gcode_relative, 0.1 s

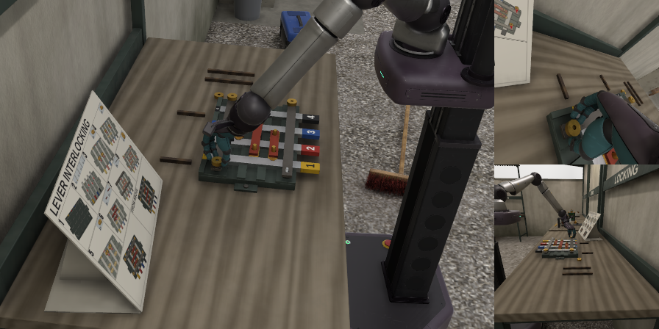R 562 208 60, 0 0 -100, 61 -79 0, 28, tips 9 26 124, 24 70 125, 5 68 125, -10 43 56, -22 42 51. Base. Camera 512 1410 951, -2 -80 -60, -100 -2 5

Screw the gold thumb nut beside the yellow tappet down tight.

G91 G1 X0.0 Y0.0 Z0.0 A0.0 B0.0 C0.0 S43.2
M100 (thumb) 1.0 0.7 0.1
M100 (index) 0.0 -1.2 0.0
M100 (ring) 0.0 -0.3 1.9
M100 (little) 0.5 -0.3 1.9
